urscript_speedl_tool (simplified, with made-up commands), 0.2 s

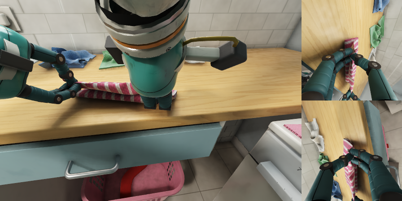R 21 122 212, 16 75 64, -12 65 -75, 0, tips 0 -5 143, 12 4 145, -12 5 145. L -170 123 240, 18 64 75, 11 -77 63, 0, tips 0 4 146, 12 -6 147, -12 -6 148. Base. Head -11 35. Camera 1058, 0 57 82, 100 0 0

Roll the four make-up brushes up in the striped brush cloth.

right: speedl(in_tool([0.004, 0.019, -0.014, -0.14, 0.00, 0.00]), a=5)
right: rq_move(255)
right: set_thumb([0.000, 0.000, 0.000])
right: set_index([0.000, 0.000, 0.000])
right: set_middle([0.000, 0.000, 0.000])
left: speedl(in_tool([0.002, -0.013, -0.006, 0.00, 0.00, 0.00]), a=5)
left: rq_move(255)
left: set_thumb([0.000, 0.000, 0.000])
left: set_index([0.000, 0.000, 0.000])
left: set_middle([0.000, 0.000, 0.000])
set_base([0.000, 0.000, 0.00])
set_head([0.00, 0.00])
